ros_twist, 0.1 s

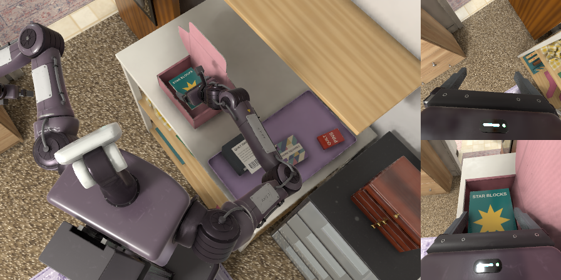R 547 122 96, 31 66 -68, 91 -42 0, 104. L 217 687 93, 34 25 -90, 47 -88 -7, 110. Base. Camera -39 -274 1312, 33 18 -93, 47 -88 0

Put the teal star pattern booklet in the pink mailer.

right_twist: {linear: {x: 0.027, y: 0.042, z: -0.106}, angular: {x: 0.01, y: -0.03, z: 0.02}}
right_gripper: {position: 0.095}
left_twist: {linear: {x: 0.000, y: 0.000, z: 0.000}, angular: {x: 0.00, y: 0.00, z: 0.00}}
left_gripper: {position: 0.110}
cmd_vel: {linear: {x: 0.000, y: 0.000}, angular: {z: 0.00}}
